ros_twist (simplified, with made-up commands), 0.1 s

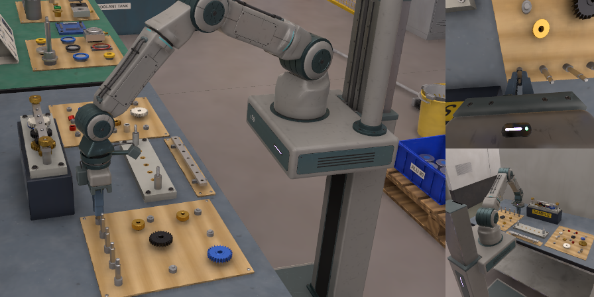R 641 196 42, 0 0 -100, -6 100 0, 9. Base. Camera 768 1485 870, -28 -84 -46, -96 29 5

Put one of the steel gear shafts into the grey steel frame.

twist: {linear: {x: 0.000, y: -0.004, z: 0.119}, angular: {x: 0.00, y: 0.00, z: 0.00}}
gripper: {position: 0.000}
cmd_vel: {linear: {x: 0.000, y: 0.000}, angular: {z: 0.00}}
